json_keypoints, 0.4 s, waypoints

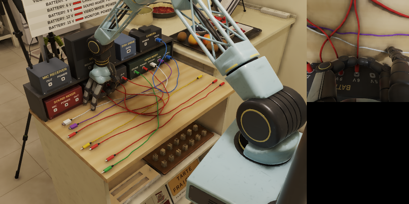R 817 -129 28, 7 -6 -100, 17 98 -4, 0, tips 0 -13 158, 30 94 177, 0 8 160, -30 94 176. Camera -56 687 832, 48 -65 -59, -81 -59 0
{"arm": {"points": [808.7, -122.3, 147.1, 815.1, -138.9, 28.0, 818.5, -119.2, 27.2], "thumb": [0.0, -12.6, 157.8], "index": [30.3, 94.0, 177.0], "middle": [0.0, 8.3, 160.2], "ring": [-30.3, 93.8, 176.4]}}

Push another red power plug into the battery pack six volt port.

{"arm": {"points": [809.8, -122.9, 149.7, 819.1, -139.7, 30.9, 822.3, -119.9, 30.0], "thumb": [0.0, -6.6, 155.0], "index": [30.3, 95.0, 176.0], "middle": [0.0, -0.6, 155.2], "ring": [-30.3, 93.9, 176.3]}}
